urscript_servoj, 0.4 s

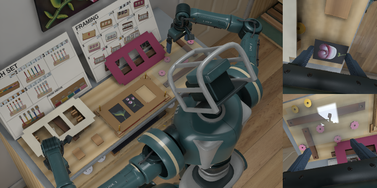R joints 84 60 -77 102 -91 99 -139, 457 -308 129, 0 0 -100, 0 100 0, 107. L joints 80 90 -93 108 -94 78 -71, 356 461 30, 1 0 -100, -100 1 -1, 86. Torso joints 381. Base. Camera -326 693 1588, 39 -39 -83, -67 -74 3
servoj([1.4666, 1.0517, -1.3393, 1.7760, -1.5899, 1.7195, -2.4245]) # right
rq_move(7) # right
servoj([1.4043, 1.5641, -1.6249, 1.8921, -1.6456, 1.3554, -1.2407]) # left
rq_move(56) # left
set_torso([0.381])
set_base([0.000, 0.000, 0.0000])

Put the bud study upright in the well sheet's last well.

servoj([1.4663, 1.0534, -1.3390, 1.7773, -1.5897, 1.7189, -2.4248]) # right
servoj([1.4297, 1.5765, -1.5896, 1.9064, -1.6266, 1.4129, -1.2426]) # left
rq_move(86) # left
set_base([0.000, 0.000, 0.0001])
